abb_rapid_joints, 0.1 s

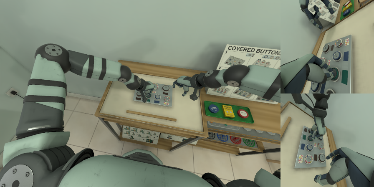R joints 122 45 51 114 33 -1 -68, 494 -134 127, 0 0 -100, 69 73 0, 37, tips 12 6 105, 12 73 105, 6 37 62, -8 34 55. L joints 105 25 56 107 30 17 -54, 496 24 47, -1 -1 -100, -76 65 0, 0, tips 13 -30 105, 15 -44 106, 5 -38 52, -9 -37 46. Torso joints 753. Base. Head 10 57. Camera 124 11 622, 53 9 -84, 17 -98 0
T_ROB_R: MoveAbsJ [121.8,45.4,51.4,114.3,32.7,-0.7,-67.9], vmax, fine, tool0;
T_ROB_R: g_MoveTo 36.9;
T_ROB_R: Set_thumb [12.3,5.5,104.5];
T_ROB_R: Set_index [12.4,73.2,105.4];
T_ROB_R: Set_middle [5.6,36.9,62.3];
T_ROB_R: Set_ring [-8.2,33.9,55.0];
T_ROB_L: MoveAbsJ [105.4,25.1,56.3,107.4,30.3,17.2,-54.0], vmax, fine, tool0;
T_ROB_L: g_MoveTo 0.0;
T_ROB_L: Set_thumb [12.7,-30.5,104.8];
T_ROB_L: Set_index [15.4,-44.2,105.6];
T_ROB_L: Set_middle [5.2,-38.3,52.3];
T_ROB_L: Set_ring [-9.1,-36.5,46.4];
Set_torso [752.7];
Set_base [0.0,0.0,0.0];
Set_head [10.0,57.0];

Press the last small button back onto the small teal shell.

T_ROB_R: g_MoveTo 37.0;
T_ROB_R: Set_thumb [12.3,5.3,104.5];
T_ROB_R: Set_index [12.3,73.4,105.3];
T_ROB_R: Set_middle [5.2,36.8,61.6];
T_ROB_R: Set_ring [-8.2,33.9,55.1];
T_ROB_L: MoveAbsJ [105.8,25.2,56.4,107.6,30.5,16.9,-53.8], vmax, fine, tool0;
T_ROB_L: g_MoveTo 0.5;
T_ROB_L: Set_thumb [13.7,-28.4,104.8];
T_ROB_L: Set_index [15.1,-46.1,105.6];
T_ROB_L: Set_middle [5.3,-37.9,52.7];
Set_base [-0.2,0.1,0.0];
